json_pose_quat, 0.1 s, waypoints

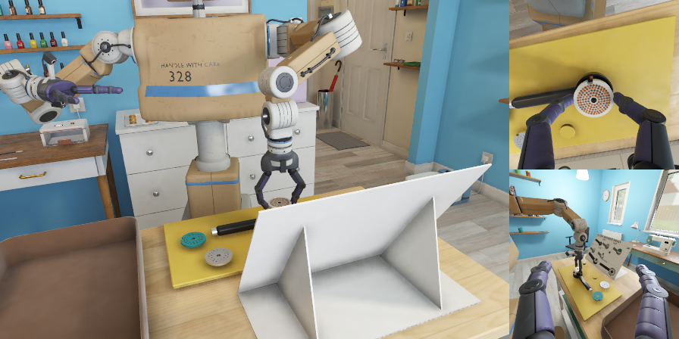R 358 -218 358, 32 95 -7, 95 -32 3, 126, tips 0 -74 146, 0 74 147. L 394 207 72, -7 0 -100, -15 99 1, 55, tips 0 36 146, 0 -36 146. Base. Camera 1210 140 501, -92 1 -38, 2 100 -4
{"right": {"position": [0.358, -0.218, 0.358], "rotation": [0.390, -0.588, -0.435, -0.559], "gripper": 0.126, "thumb": [0.000, -0.074, 0.146], "index": [0.000, 0.074, 0.147]}, "left": {"position": [0.394, 0.207, 0.072], "rotation": [0.036, 0.074, -0.997, 0.000], "gripper": 0.055, "thumb": [0.000, 0.036, 0.146], "index": [0.000, -0.036, 0.146]}, "base": [0.000, 0.000, 0.000]}

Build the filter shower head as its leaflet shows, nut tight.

{"right": {"position": [0.359, -0.218, 0.357]}, "left": {"position": [0.394, 0.207, 0.066], "rotation": [0.036, 0.077, -0.996, 0.000], "gripper": 0.041, "thumb": [0.000, 0.025, 0.144], "index": [0.000, -0.022, 0.144]}, "base": [0.000, 0.000, -0.001]}
